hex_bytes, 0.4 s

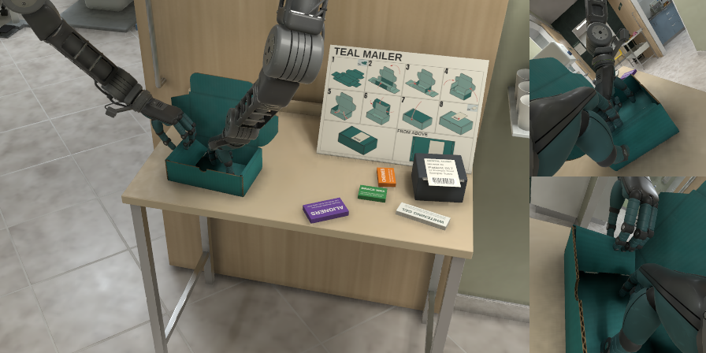R -126 992 1389, 1 100 0, -51 0 86, 50, tips 13 3 123, 15 92 124, 6 44 75, -10 41 66. L -242 944 1442, 31 95 -6, -89 31 33, 30, tips 15 -27 123, 21 -71 125, 4 -72 125, -12 -74 122. Base. Camera 1807, -1 59 81, 100 1 0

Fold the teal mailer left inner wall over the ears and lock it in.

8007FD6B9800800800DF683291F7DF8196EC7D38008007DB8038087D880D81B8B14F1804837B358057A77FA8008297FE7FF8117FE800843800800800800
